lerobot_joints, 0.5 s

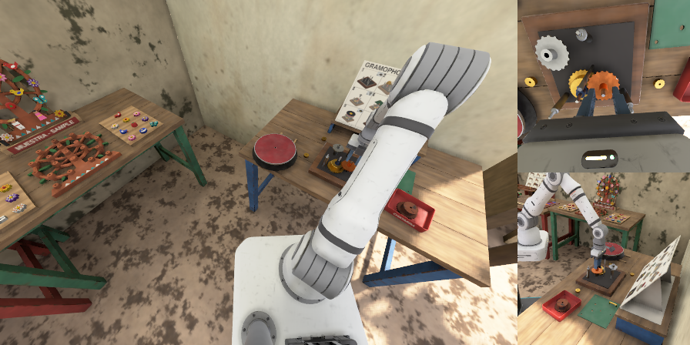R joints 35 36 103 0 42 1, 498 -310 115, -1 1 -100, -60 -80 0, 30. Torso joints 539. Base. Camera -3 147 740, 58 -2 -81, -4 -100 0
{"j1.pos": 35.3, "j2.pos": 35.9, "j3.pos": 102.8, "j4.pos": 0.2, "j5.pos": 41.8, "j6.pos": 1.4, "grip.pos": 28, "t1.pos": 539.1, "forward.pos": 0.0, "left.pos": 0.0, "turn_left.pos": 0.0}

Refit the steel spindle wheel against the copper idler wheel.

{"j1.pos": 32.0, "j2.pos": 33.8, "j3.pos": 94.0, "j4.pos": 0.2, "j5.pos": 52.6, "j6.pos": 4.7, "grip.pos": 31, "t1.pos": 539.0, "forward.pos": 0.3, "left.pos": 0.0, "turn_left.pos": 0.0}
